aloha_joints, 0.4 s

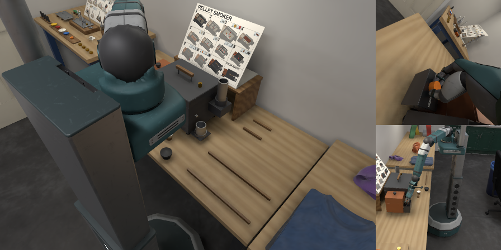R joints -52 90 64 -14 -23, 457 507 858, 23 -9 -97, 34 94 0, 21, tips 16 29 124, 22 64 125, 4 65 125. Torso joints 923. Base. Camera -205 -395 1658, 54 47 -70, 66 -75 1
[-0.905, 1.575, 1.123, -0.240, -0.397, 0.21, 0.016, 0.029, 0.124, 0.022, 0.064, 0.125, 0.004, 0.065, 0.125, 0.923, 0.000, 0.000, 0.000]

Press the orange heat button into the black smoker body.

[-0.906, 1.613, 1.073, -0.226, -0.395, 0.06, 0.020, 0.060, 0.112, 0.020, 0.043, 0.117, 0.005, 0.053, 0.121, 0.923, 0.000, 0.000, 0.000]
